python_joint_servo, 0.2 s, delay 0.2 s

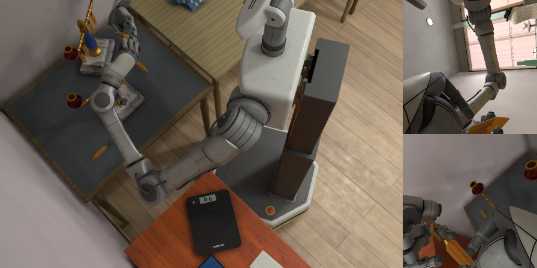R joints 68 54 -50 104 124 -65 58, 556 -39 437, -74 57 -34, 65 52 -54, 5, tips 16 35 134, 17 64 135, 7 49 67, -11 47 60. L joints 34 33 -27 102 -47 51 57, 551 0 464, 43 -88 -22, 67 47 -57, 15, tips 15 -29 134, 17 -74 136, 7 -47 74, -11 -44 68. Torso joints 815. Base. Camera -29 705 1702, 17 -34 -92, -95 -31 -7
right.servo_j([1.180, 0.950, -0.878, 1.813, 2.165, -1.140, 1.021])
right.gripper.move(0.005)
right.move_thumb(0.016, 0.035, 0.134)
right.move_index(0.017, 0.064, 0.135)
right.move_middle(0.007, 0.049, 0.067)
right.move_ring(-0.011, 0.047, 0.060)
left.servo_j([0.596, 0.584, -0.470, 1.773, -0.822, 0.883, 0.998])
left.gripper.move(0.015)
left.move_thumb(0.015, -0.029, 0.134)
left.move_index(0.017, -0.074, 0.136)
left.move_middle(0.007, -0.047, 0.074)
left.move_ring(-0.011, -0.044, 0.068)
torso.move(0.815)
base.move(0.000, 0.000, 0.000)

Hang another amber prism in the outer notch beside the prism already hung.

right.servo_j([1.180, 0.949, -0.878, 1.811, 2.165, -1.141, 1.019])
right.gripper.move(0.000)
right.move_thumb(0.017, 0.049, 0.130)
right.move_index(0.020, 0.049, 0.130)
right.move_middle(0.007, 0.049, 0.068)
right.move_ring(-0.011, 0.046, 0.060)
left.servo_j([0.460, 0.610, -0.447, 1.850, -0.804, 0.756, 1.112])
left.gripper.move(0.016)
left.move_middle(0.006, -0.046, 0.079)
left.move_ring(-0.011, -0.044, 0.071)
